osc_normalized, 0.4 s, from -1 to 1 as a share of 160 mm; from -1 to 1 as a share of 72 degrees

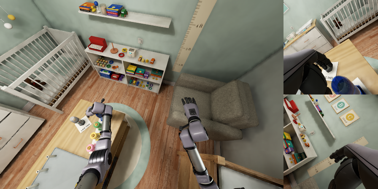R 408 -369 1163, 42 -38 -82, 89 2 45, 96, tips 15 -12 123, 26 105 124, 5 106 125, -16 106 122, -40 102 103. L 563 332 991, 0 0 -100, -34 -94 0, 85, tips 15 2 124, 25 -95 125, 5 -100 125, -16 -100 122, -37 -90 109. Base. Camera 224 -12 1800, 48 -9 -87, -19 -98 0

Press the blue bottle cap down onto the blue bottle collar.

[0.000, 0.000, 0.000, 0.000, 0.000, 0.000, -1.00, 0.000, 0.000, 0.000, 0.000, 0.000, 0.000, 0.000, 0.000, 0.000, 0.000, 0.000, 0.000, 0.000, 0.000, 0.000, 0.000, 0.000, -0.006, 0.000, 0.000, 0.000, -0.48, 0.001, -0.035, -0.002, 0.001, 0.029, 0.000, 0.000, 0.039, 0.000, 0.000, 0.035, 0.000, 0.003, 0.006, 0.002, 0.000, 0.000, 0.000]
